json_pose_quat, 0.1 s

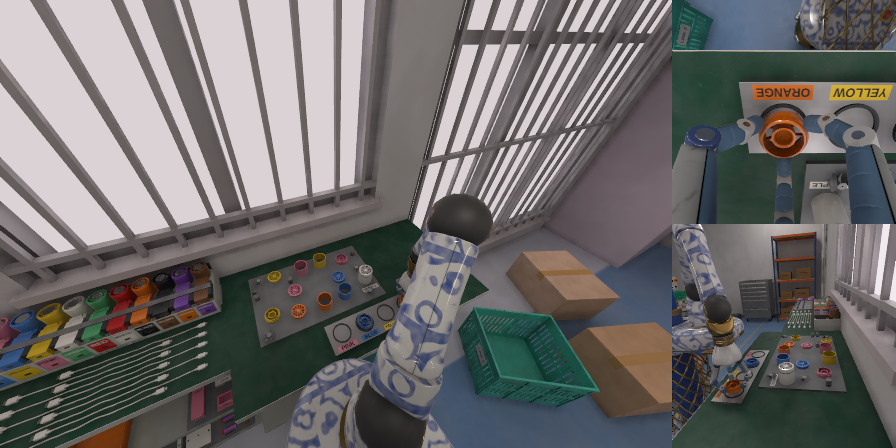R 336 -323 793, 0 1 -100, 50 87 0, 50, tips 0 -33 146, 28 16 146, -30 17 146. Base. Camera 18 115 1549, 70 -32 -63, -42 -91 0
{"arm": {"position": [0.336, -0.323, 0.793], "rotation": [0.003, -0.258, -0.966, -0.002], "gripper": 0.050, "thumb": [0.000, -0.033, 0.146], "index": [0.028, 0.016, 0.146], "middle": [-0.030, 0.017, 0.146]}, "base": [0.000, 0.000, 0.000]}

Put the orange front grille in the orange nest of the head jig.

{"arm": {"position": [0.336, -0.323, 0.785], "rotation": [0.003, -0.259, -0.966, -0.002], "gripper": 0.036, "thumb": [0.000, -0.025, 0.144], "index": [0.018, 0.009, 0.143], "middle": [-0.018, 0.012, 0.143]}}
